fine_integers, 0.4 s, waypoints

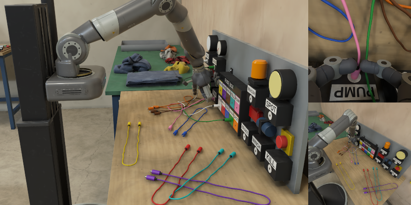R 674 324 47, 29 14 -95, -14 99 10, 4, tips 0 -17 158, 30 111 167, 0 11 158, -30 111 167. Base. Camera 294 -1254 573, 6 95 -32, 100 -7 -1
67396,32412,4707,-1718,28245,1791,399,0,-1655,15760,3034,11099,16739,0,1074,15825,-3034,11050,16749,0,0,0

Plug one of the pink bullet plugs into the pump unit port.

65850,32376,8484,-1744,28218,1664,1723,0,-2174,15770,3034,12504,15683,0,1957,15999,-3034,12411,15785,-13,0,6
